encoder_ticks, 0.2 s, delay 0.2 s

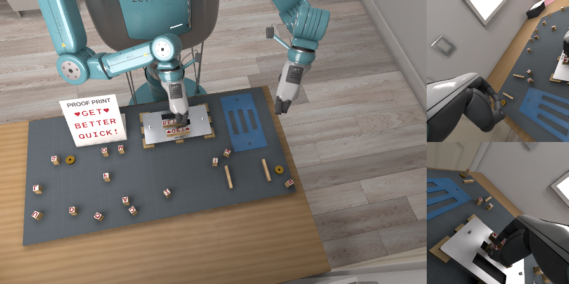R joints 36 7 -68 113 -10 -103 68, 398 17 54, 6 0 -100, 100 -4 6, 3, tips 16 34 123, 16 59 125, 6 45 62. L joints 33 37 -7 120 49 -95 5, 483 270 184, 0 0 -100, -91 42 0, 0, tips 17 -42 106, 19 -54 107, 7 -44 68. Torso joints 295. Base. Camera 868 -30 876, -41 14 -90, 22 97 5
2453,2128,1270,3335,1936,876,2824,3,16,34,123,16,59,125,6,45,62,2419,2474,1972,3419,2610,964,2101,0,17,-42,106,19,-54,107,7,-44,68,295,0,0,2048

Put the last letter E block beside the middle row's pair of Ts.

2454,2123,1295,3317,1976,878,2810,0,17,44,120,18,49,122,6,45,63,2419,2474,1972,3419,2610,964,2101,0,18,-43,106,19,-52,106,6,-44,67,295,0,0,2048
